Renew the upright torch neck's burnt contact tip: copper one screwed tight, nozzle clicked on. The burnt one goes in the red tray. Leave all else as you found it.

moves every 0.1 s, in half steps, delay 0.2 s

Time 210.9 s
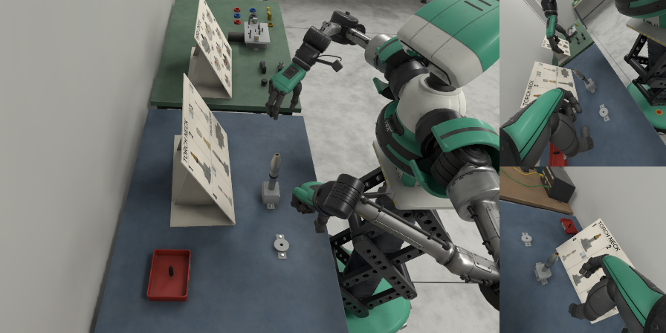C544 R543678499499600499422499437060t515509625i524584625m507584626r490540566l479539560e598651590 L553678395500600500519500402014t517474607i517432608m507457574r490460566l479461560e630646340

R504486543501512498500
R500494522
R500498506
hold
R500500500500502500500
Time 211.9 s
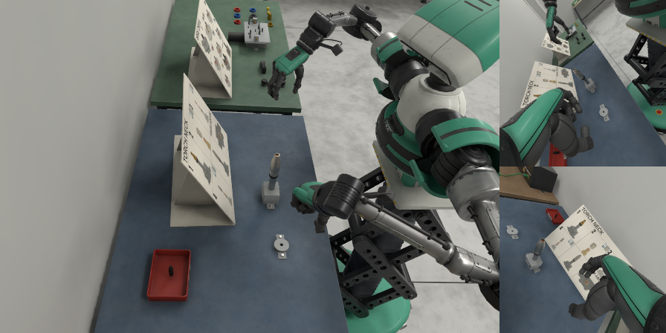C544 R545674514500600500414500448060t515509625i524584625m507584626r490540566l479539560e611647595 L553678395500600500519500402014t517474607i517432608m507457574r490460566l479461560e630646340

hold
hold
hold
hold
hold
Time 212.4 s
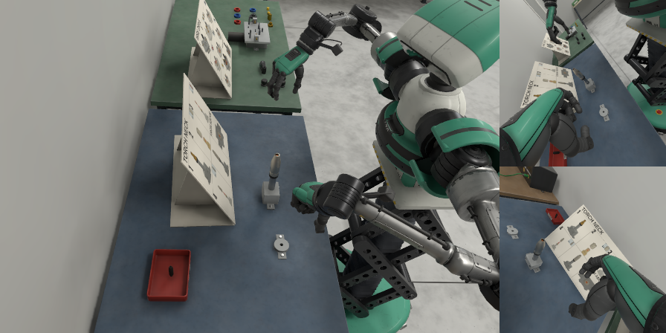C544 R545674514500600500414500448060t515509625i524584625m507584626r490540566l479539560e611647595 L553678395500600500519500402014t517474607i517432608m507457574r490460566l479461560e630646340

done
